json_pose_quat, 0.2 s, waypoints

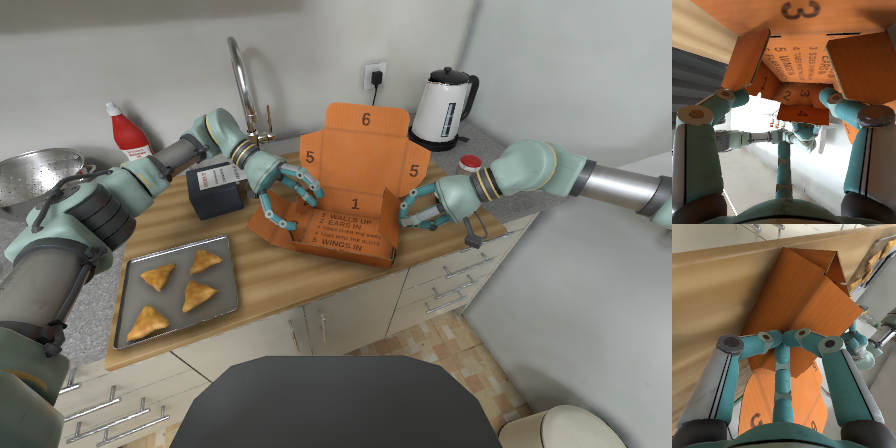R 508 -146 109, 13 74 -66, 12 65 75, 1, tips 0 -11 144, 7 2 143, -7 2 142. L 533 62 123, -41 -76 -51, 85 -12 -51, 88, tips 0 53 147, 44 -26 147, -45 -26 146. Base. Head 0 47. Camera 106 -1 527, 68 0 -73, 0 -100 0
{"right": {"position": [0.508, -0.146, 0.109], "rotation": [0.035, 0.082, 0.908, 0.410], "gripper": 0.001, "thumb": [0.000, -0.011, 0.144], "index": [0.007, 0.002, 0.143], "middle": [-0.007, 0.002, 0.142]}, "left": {"position": [0.533, 0.062, 0.123], "rotation": [0.111, 0.570, 0.655, -0.483], "gripper": 0.088, "thumb": [0.000, 0.053, 0.147], "index": [0.044, -0.026, 0.147], "middle": [-0.045, -0.026, 0.146]}, "base": [0.000, 0.000, 0.000], "head": [-0.001, 0.819]}

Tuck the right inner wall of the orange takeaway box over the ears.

{"right": {"rotation": [0.035, 0.082, 0.911, 0.403], "gripper": 0.016, "thumb": [0.000, 0.009, 0.132], "index": [-0.016, -0.011, 0.123], "middle": [0.016, -0.010, 0.124]}, "left": {"position": [0.534, 0.062, 0.120], "rotation": [0.107, 0.568, 0.657, -0.484], "gripper": 0.066, "thumb": [0.000, 0.041, 0.147], "index": [0.034, -0.020, 0.147], "middle": [-0.034, -0.020, 0.146]}, "head": [-0.003, 0.818]}
